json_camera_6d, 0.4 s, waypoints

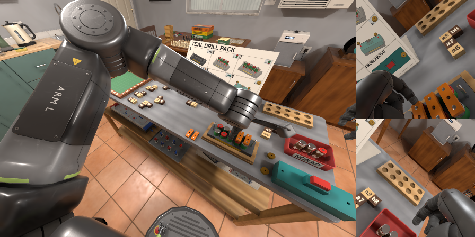R 452 26 317, 4 68 73, 47 -66 59, 21, tips 15 21 124, 15 73 126, 7 43 74, -10 40 66, -21 39 60. L 213 51 457, 4 67 74, -58 62 -53, 27, tips 15 -18 125, 15 -75 125, 6 -45 63, -10 -42 56, -22 -42 50. Base. Head 18 40. Camera 418, -4 -68 -73
{"right": {"position": [0.452, 0.026, 0.317], "rotation": [-0.883, -0.320, 0.342, 0.468, -0.658, 0.590], "gripper": 0.021, "thumb": [0.015, 0.021, 0.124], "index": [0.015, 0.073, 0.126], "middle": [0.007, 0.043, 0.074], "ring": [-0.010, 0.040, 0.066], "little": [-0.021, 0.039, 0.060]}, "left": {"position": [0.213, 0.051, 0.457], "rotation": [0.816, 0.408, -0.408, -0.576, 0.621, -0.532], "gripper": 0.027, "thumb": [0.015, -0.018, 0.125], "index": [0.015, -0.075, 0.125], "middle": [0.006, -0.045, 0.063], "ring": [-0.010, -0.042, 0.056], "little": [-0.022, -0.042, 0.050]}, "base": [0.000, 0.000, 0.000], "head": [0.314, 0.700]}

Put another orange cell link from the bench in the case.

{"right": {"position": [0.452, 0.026, 0.317], "rotation": [-0.883, -0.321, 0.342, 0.468, -0.658, 0.590], "gripper": 0.021, "thumb": [0.015, 0.021, 0.124], "index": [0.015, 0.073, 0.126], "middle": [0.006, 0.044, 0.074], "ring": [-0.010, 0.040, 0.065], "little": [-0.021, 0.039, 0.060]}, "left": {"position": [0.213, 0.051, 0.458], "rotation": [0.816, 0.409, -0.408, -0.576, 0.620, -0.532], "gripper": 0.021, "thumb": [0.015, -0.020, 0.124], "index": [0.015, -0.073, 0.125], "middle": [0.006, -0.045, 0.063], "ring": [-0.010, -0.042, 0.056], "little": [-0.021, -0.041, 0.051]}, "base": [0.000, -0.001, 0.001], "head": [0.314, 0.700]}
